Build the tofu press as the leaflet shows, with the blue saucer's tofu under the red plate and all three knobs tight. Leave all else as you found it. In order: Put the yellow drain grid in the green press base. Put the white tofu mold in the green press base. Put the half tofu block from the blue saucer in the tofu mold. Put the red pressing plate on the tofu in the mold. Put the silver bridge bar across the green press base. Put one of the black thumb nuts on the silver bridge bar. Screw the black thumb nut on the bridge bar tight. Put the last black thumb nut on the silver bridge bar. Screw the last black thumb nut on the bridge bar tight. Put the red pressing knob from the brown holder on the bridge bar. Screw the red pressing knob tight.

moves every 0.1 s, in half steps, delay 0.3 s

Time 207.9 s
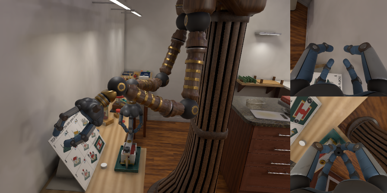C518 R483649535501600500598499482029t500476678i524499680m501524679r476501679e535591625 L427596419436555447477420445054t500537678i537500679m500463679r463500678e559596500

R502498502500598502500t500506497i486503493m498488494r512499494
R502498502500598502500
R502498502500598500500
R502498502500598500500
R502496502500598500500
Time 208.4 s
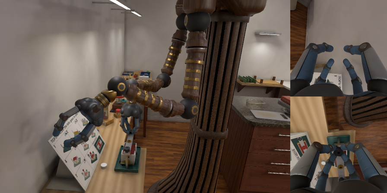C518 R483649535500600500544500410029t500476678i524499679m501524679r476500679e539592623 L427596419436555447476420445054t500537678i537500679m500463679r463500678e559596500

R502496502500598500500
R502498502500598500500
R502496502500598500500
R502496502500598500500
R502498502500598500500
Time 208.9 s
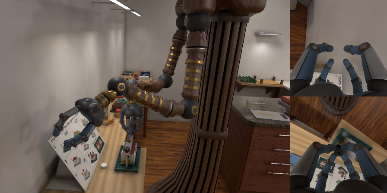C518 R483650535500600500454500411029t500476678i524499679m501524679r476500679e541592621 L427596419436555447476420445054t500537678i537500679m500463679r463500678e559596500

R502496502500598502500
R502496502500598502500
R502496502500598500500
R502496502500596500500e511498484
R502496502500596500500i486504493r513498494
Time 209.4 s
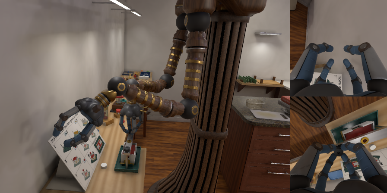C518 R483650535500600500401500484029t500476678i524499679m500524679r476500679e544592619 L427596419436555447476420445054t500537678i537500679m500463679r463500678e559596500

R502496502500598500500
R502496502500598502500
R502496502500598502500
R502496502500598500500
R502496502500598500500
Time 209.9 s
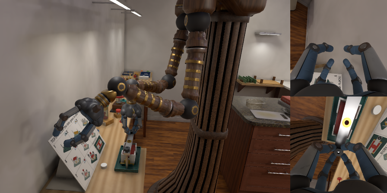C518 R483650535501600500428500570029t500475678i524500679m500524679r476499679e547592617 L427596419436555447476420445054t500537678i537500679m500463679r463500678e559596500

R502496502500598502500
R502496502500598502500
R502496502500596500500
R502496502500564500500i487503494r513500493
R502496500500524502500
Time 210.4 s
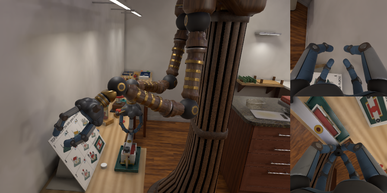C518 R483650535500600500513500599029t500476678i524500679m500524679r476499679e549592615 L427596419436555447476420445054t500537678i537500679m500463679r463500678e559596500

hold
hold
R502498502i489502494m500490495r511499494
Rt500502499i495501498m500496498r505500498
Rt500499500i501500500m500501500r499500500
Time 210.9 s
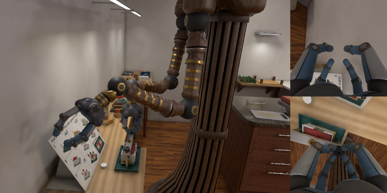C518 R483650535500600500549500587029t500476678i524500679m500524679r476500679e550592614 L427596419436555447476420445054t500537678i537500679m500463679r463500678e559596500

R502498502500494500500i501500500
R502498502500460500500t500498500i502500500m500501500r499500500
R502498502500422500500t500498500i502500500m500502500r498500500
R502500502500404500500t500496500i504500500m500504500r496500500
R502500504500402500500t500498500
R504498504500402500500t500498500i504500499m500503499
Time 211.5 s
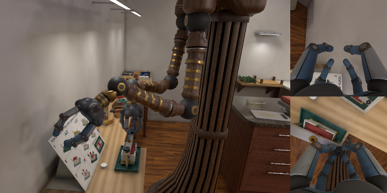C518 R483649534500600500521500598034t500473678i526500680m499527679r473500679e549592615 L427596419436555447477420445054t500537678i537500679m500463679r463500678e559596500

R504498502500402498500
R502498502500404498500t500498501
R502498502500404500500
R502498502498402500500
R502498502498402500500
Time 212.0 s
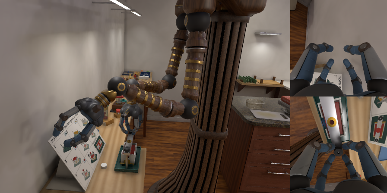C518 R483650535500600501434500575041t500470678i531500679m499531678r470500679e546592617 L427596419436555447477420445054t500537678i537500679m500463679r463500678e559596500

R502498502500402500500
R502500502500402500500
R502498502500404500500
R502498502500404500500
R502498502500402500500
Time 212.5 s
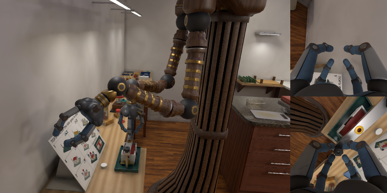C518 R483650535500600500400500491042t500469679i531500679m499531678r470500679e544592619 L427596419436555447477420445054t500537678i537500679m500463679r463500678e559596500

R504498502500402500500
R504498502500404500500e492498498
R502498502500404500500
R502498500500402500500
R502498502500402500500
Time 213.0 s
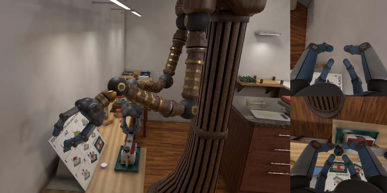C518 R483650535500600500447500415042t500469679i531500679m499531678r470500679e542592621 L427596419436555447476420445054t500537678i537500679m500463679r463500678e559596500

R502500502500402500500
R502500502500402500500
R502498502500404500500
R502498504500404500500
R502498504500402500500
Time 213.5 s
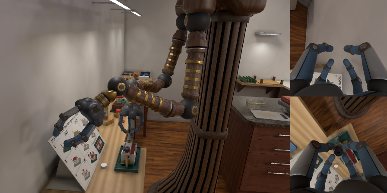C518 R483650534500600500537500407042t500469679i531500679m499531678r470500679e539592622 L427596419436555447476420445054t500537678i537500679m500463679r463500678e559596500

R502498502498402500500
R504498502498404500500
R504498502500404500500
R502498502500402502500
R502498502500402500500
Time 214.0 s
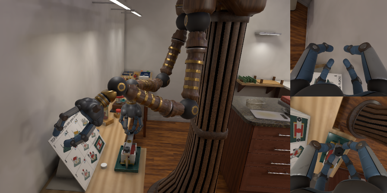C518 R483650535501600500597499474042t500469679i531500679m499531678r470500679e535591625 L427596419436555447477420445054t500537678i537500679m500463679r463500678e559596500

R502498502500402500500
R502498502500400500500e486494503
R502498502500410500500
R504498502500446500500
hold
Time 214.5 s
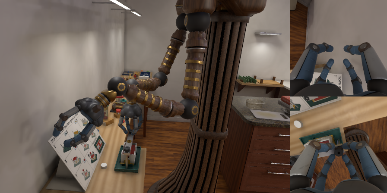C518 R483650535500600500572500569042t500469679i531500679m499531678r470500679e531590627 L427596419436555447476420445054t500537678i537500679m500463679r463500678e559596500

hold
Rt500501500r502500499
Rt500507500i494500500m501495500r507500499
Rt500512500i489500500m501489500r511500500
Rt500506500i489500500m500489500r505500500
Rt500501500i494500500m500495500r500501500
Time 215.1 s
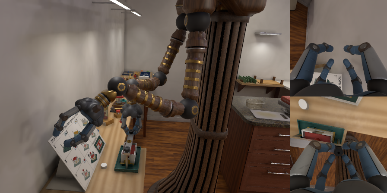C518 R483650535500600501561500579041t500470679i531500679m499531678r471500679e530590627 L427596419436555447477420445054t500537678i537500679m500463679r463500678e559596500

Rt500506497i494500497m500494497r508500496
Rt500513493i486500491m500486491r518500491
R502500502t500517491i480500488m500480488r523500488
Rt500513493i484500491m500484491r518500490
R502498502500524500500
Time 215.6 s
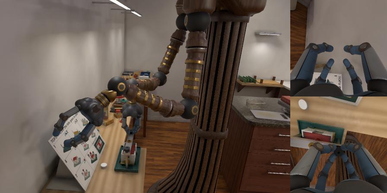C518 R483650535500600500561500579028t500477679i524500679m500524679r476500679e530590627 L427596419436555447477420445054t500537678i537500679m500463679r463500678e559596500

R502498502500564500500r518500490
R502498502500590500500t500514493i482500490m499482490r520499490
R502498504500598500500t500516492i479500488m499479488r522499488
R502498502500598502500t500517491i477500487m499477487r524498487
R502498502500598502500
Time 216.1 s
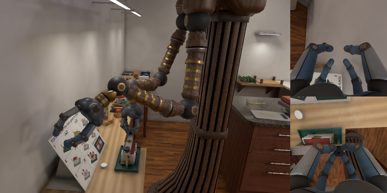C518 R483650535501600500592499540027t500478679i524500679m501524679r477500679e532590626 L427596419436555447476420445054t500537678i537500679m500463679r463500678e559596500

R504498502500598500500
R502498502500598500500m498477487
R502498502500598500500
R504496502500598500500
R502496500500598500500
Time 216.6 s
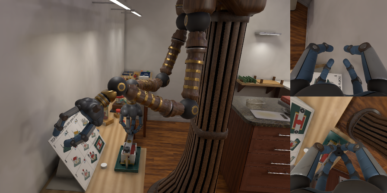C518 R483650535500600500591500458027t500478679i523500679m501524678r477500679e536591624 L427596419436555447476420445054t500537678i537500679m500463679r463500678e559596500

R502498500500598500500
R502496500500598502500
R502496500500598502500
R502496500500596500500
R502496500498596500500
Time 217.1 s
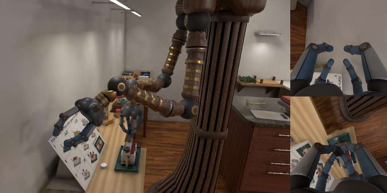C518 R483650535500600500520500402027t500478679i523500679m501524678r477500679e539592622 L427596419436555447476420445054t500537678i537500679m500463679r463500678e559596500

R502496500498598500500
R502496500500598500500
R500496500500598500500
R500496500500598500500
R500496500500598502500
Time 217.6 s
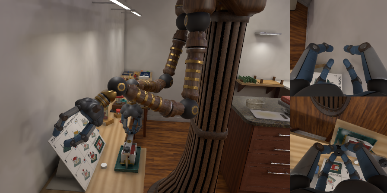C518 R483650535500600500434500425027t500478679i523500679m500524678r477500679e542592620 L427596419436555447476420445054t500537678i537500679m500463679r463500678e559596500

R500496500500598502500i478501487m498478487r524497486
R500496502498598502500
R500496502498594502500
R500496500498588500500
R500496500500582500500i477505487m494478488r523494487
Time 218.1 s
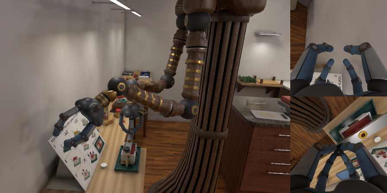C518 R483650535500600501400500508027t500477679i524499679m502524678r477501679e544592619 L427596419436555447477420445054t500537678i537500679m500463679r463500678e559596500

R500496500500574502500
R498496500500566502500i476508487m490478488r522491488
R498496500500560502500m489478487r522489487
R498496500500556502500i477510486m488478487r522487487e507498488
R500496502500550500500i479513487m486478487r524484486
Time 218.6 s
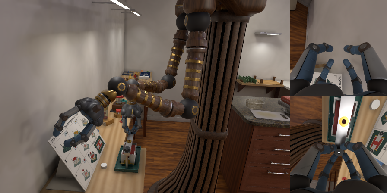C518 R484650535500600500431500572027t500477679i524495679m506524678r478504678e546592617 L427596419436555447477420445054t500537678i537500679m500463679r463500678e559596500

R502496504500542500500i481516489m484479488r524481486
R502496504500536502500i481518489m483479488
R502496504500526502500i481520489m482479488
Rm481478487
hold
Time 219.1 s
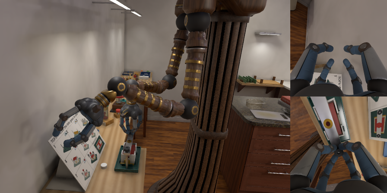C518 R483650534501600501465500594026t500478679i521492678m508523678r477507679e547592616 L427596419436555447476420445054t500537678i537500679m500463679r463500678e559596500

hold
Rt500508496i490508495m492487494r513496494
Rt500501500i499500500m500499500r501500500
Rt500499500i501500500m499501500r499500500
Rt500499500i502502500m498502500r498499500
Rt500499499i502502499m498502499r498499499
Rt500498499i502502500m499503500r498499500
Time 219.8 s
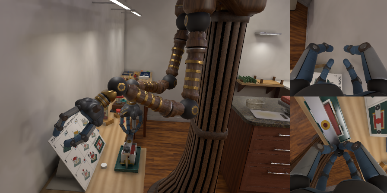C518 R483650535500600501470500595029t500476680i523490678m509525678r475503680e548592616 L427596419436555447477420445054t500537678i537500679m500463679r463500678e559596500

R502498502500502500500t500494498i507504500m497506500r495498499
Rt500493499i507506501m495504501
Rt500496500i504505501m494503501
Ri501504501
Ri500502500m497500500r500499500
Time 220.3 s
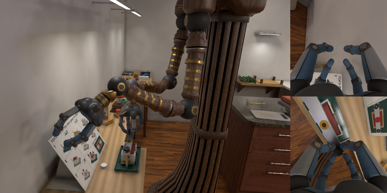C518 R483650535500600501471500596041t500470678i529496678m505530678r471501679e548592616 L426596419436555447476420445054t500537678i537500679m500463679r463500678e559596500

Rt500501500
R502498502498480500500i500501500m499500500
R502498502498446500500
R502500502500422502500
R502498502500414502500
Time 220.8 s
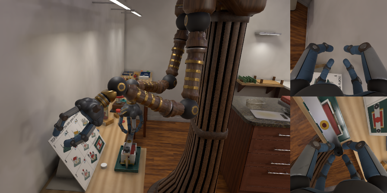C518 R483650535500600500465500594042t500469679i530500679m500530679r469500679e547592616 L427596419436555447477420445054t500537678i537500679m500463679r463500678e559596500

R502498502500414500500
R502498502500414500500
R502498502500414500500
R502498502500416500500
R502498502500436500500
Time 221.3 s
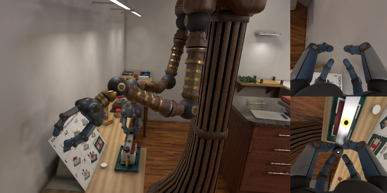C518 R483650535500600500409500542042t500469679i531500679m500530679r469500679e546592618 L427596419436555447477420445054t500537678i537500679m500463679r463500678e559596500

R502498502500468500500
hold
hold
Rt500502500i497500500m500498500r502500500
Rt500508500i491500500m500492500r508500500
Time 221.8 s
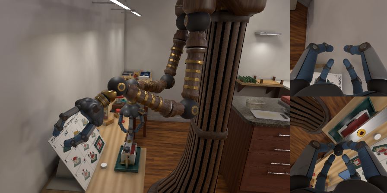C518 R483650535500600500400500496042t500469679i531500679m500530679r469500679e544592619 L427596419436555447476420445054t500537678i537500679m500463679r463500678e559596500

Rt500511500i489500500m500489500r511500500
Rt500503499i494500498m500494498r506500498
Rt500507495i488500493m500489493r512500493
R502500502t500513491i480500487m500481488r520500487
R502498502500506500500t500514492i479500487m500480488r521500488
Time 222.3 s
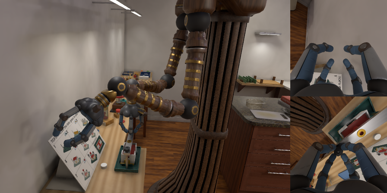C518 R483649535500600500400500496030t500475680i524500680m500524680r475500680e544592619 L427596419436555447477420445054t500537678i537500679m500463679r463500678e559596500

R502496502500536500500m500482489
R502496502500564500500r520499489
R502496502500568500500m497482490r519497489
R502496500500560502500i480505488m494483490r518494489
R502496500500552502500i480508488m491483490r517490490
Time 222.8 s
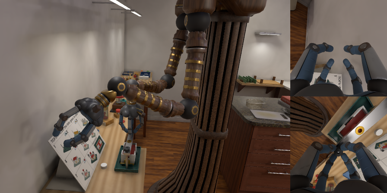C518 R483650535500600500402500522027t500476677i523497678m504522677r477504677e545592618 L427596419436555447476420445054t500537678i537500679m500463679r463500678e559596500

R502494502500544500500i482511490m489483491r518487490
R502494504498536500500i483513490m487483491r518484490
R502494504498530502500i483516490m485484491r518481489
R504494504500520502500i484518491m484485491r518479489
Ri484519491m482485492
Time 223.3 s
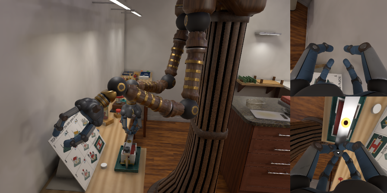C518 R483650534501600500421500562025t500476677i521491676m508521676r478510677e546592617 L427596419436555447476420445054t500537678i537500679m500463679r463500678e559596500

hold
Ri484514491m481486492r519479489
Rt501511495i488504494m489489494r516487492
Rt500504498i496503498m496496498r505496498
R504494502t500499500i500499500m500501500r499500500
R504494502t500499500i501500500r498499500
Rt500498500i501501500m499502500r498498500
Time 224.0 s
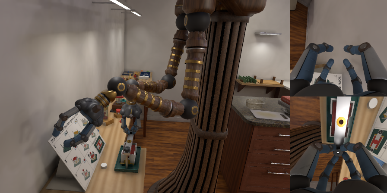C518 R483650535500600500426500567026t500475678i522498677m509521676r477510677e546593617 L427596419436555447476420445054t500537678i537500679m500463679r463500678e559596500

Rt500498499i502501499m499502499r498499499
Rt500494499i507501499m497507500r494497500
Rt500492500i512502500m495513501r490494501
Rt500493501i510502501m493512502r491493502
Ri506501502r494494502
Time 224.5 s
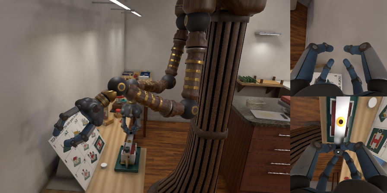C518 R483649535500600500427500568032t500472678i525498677m509524676r474510676e546592617 L427596419436555447477420445054t500537678i537500679m500463679r463500678e559596500

Rt500498501m496503501
R502496502i501500501m498501501r498498501
hold
R504494502r499499500
hold
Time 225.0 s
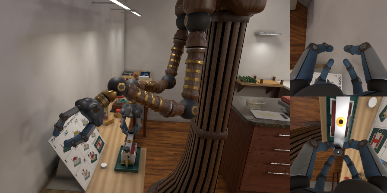C518 R483649535500600500427500568053t500464679i536499679m500537678r464501679e546592617 L427596419436555447476420445054t500537678i537500679m500463679r463500678e559596500

hold
R502498502
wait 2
R502488502t500497500i503501500m500503500r497500500
R502476504t500496500i505501500m500504500r496500500
R502462510498498502500
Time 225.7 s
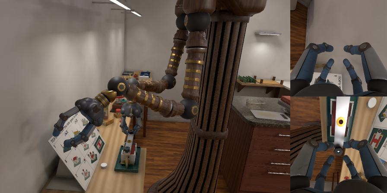C518 R483649535500600500427500568054t500463679i536499679m500537679r463500679e546592617 L427596419436555447477420445054t500537678i537500679m500463679r463500678e559596500

R499452518496494504500i502500500
R496448532494488506500
R492450548492482510500
R489456564489478514500
R486464573489474517500
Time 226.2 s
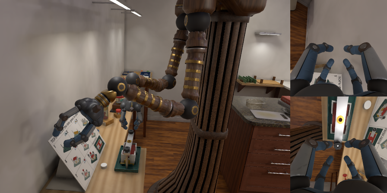C518 R482638538497600497424500565061t500460679i541500679m500541679r460500679e547594620 L427596419436555447477420445054t500537678i537500679m500463679r463500678e559596500

R484470575489472519500
R484474575491472522500
R484480577493472524500
R484484577497474526500
R484488575499474528500
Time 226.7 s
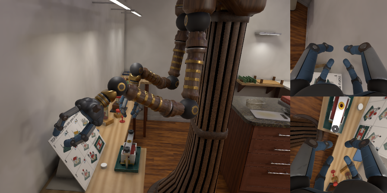C518 R477628556483597484411492545062t500460679i541500679m500541679r459500679e557599636 L427596419436555447477420445054t500537678i537500679m500463679r463500678e559596500

R484492573501474530500
R486496575503476530500
R486496575505478530500
R486496573505478530500e555494565
R486496573507478530500
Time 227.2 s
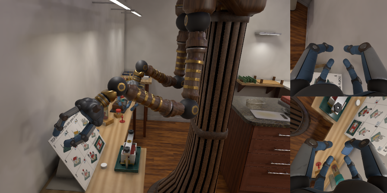C518 R472625576464590476408469521062t500460679i541500679m500541679r459500679e573601653 L427596419436555447476420445054t500537678i537500679m500463679r463500678e559596500

R484496573509478526500
R484496575513478521500
R484498573517478513500
R483500571520480505500
R481502571524480497500
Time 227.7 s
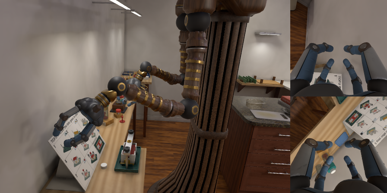C518 R467624596448581473416446498062t500460679i541500679m500541679r459500679e587598668 L427596419436555447477420445054t500537678i537500679m500463679r463500678e559596499

R481504571529478489500
R481504571529478487500
R483504571527478485500
R483504571527478485500
R483506571527476483500
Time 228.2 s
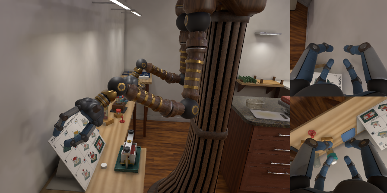C518 R461625615456588481418452468062t500460679i541500679m500541679r459500679e582599666 L427596419436555447476420445054t500537678i537500679m500463679r463500678e559596499

R483514571525476483500
R481526571521476483500
R478540573517474481500
R480554573515472479500
R480564573511472479500
